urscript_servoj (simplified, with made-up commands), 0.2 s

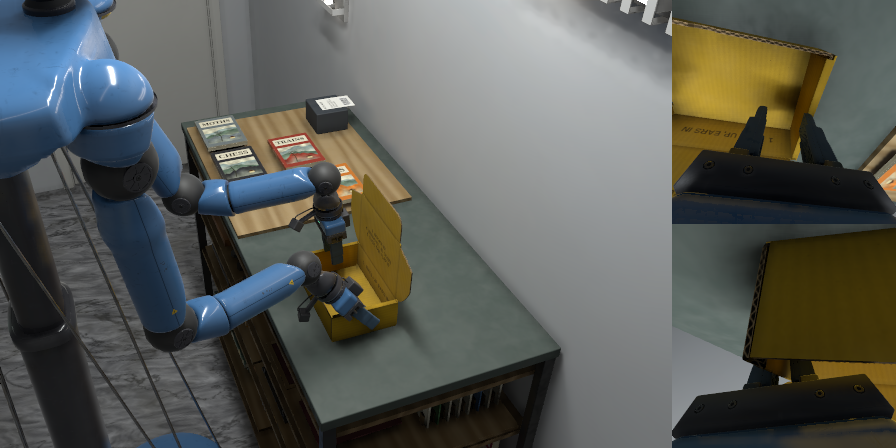R joints -20 0 90 -25 -56 25, 551 -126 42, 65 -14 -75, 0 98 -18, 19. L joints -18 18 85 -3 -97 16, 542 79 85, 11 2 -99, 2 100 2, 44. Torso joints 845. Base. Camera 31 -1215 1189, 30 75 -59, 93 -37 1
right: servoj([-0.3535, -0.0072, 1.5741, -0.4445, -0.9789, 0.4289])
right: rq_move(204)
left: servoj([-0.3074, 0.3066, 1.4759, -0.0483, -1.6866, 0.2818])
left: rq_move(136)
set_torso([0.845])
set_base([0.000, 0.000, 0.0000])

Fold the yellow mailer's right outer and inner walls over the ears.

right: servoj([-0.3604, 0.0142, 1.4955, -0.4893, -0.9506, 0.4717])
right: rq_move(212)
left: servoj([-0.2983, 0.3081, 1.4518, -0.0287, -1.6658, 0.2764])
left: rq_move(137)
set_torso([0.844])
set_base([0.000, 0.000, -0.0002])
